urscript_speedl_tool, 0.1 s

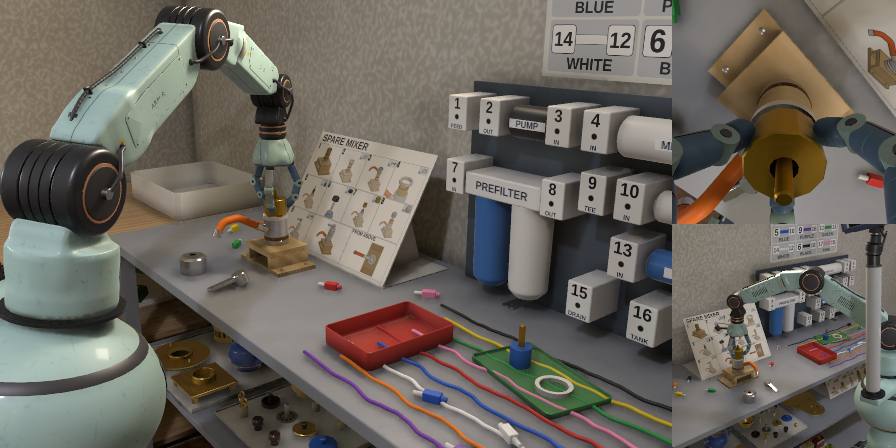R -142 403 1509, 0 100 0, 80 0 -60, 44, tips 0 -30 145, 26 15 146, -27 14 146. Base. Camera 547, 0 29 96, 100 1 0

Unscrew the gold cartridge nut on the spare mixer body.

speedl(in_tool([-0.001, 0.003, -0.005, 0.00, 0.03, -1.95]), a=5)
rq_move(202)
set_thumb([0.000, 0.000, 0.000])
set_index([0.000, 0.000, 0.000])
set_middle([0.000, 0.000, 0.000])
set_base([0.000, 0.000, 0.00])
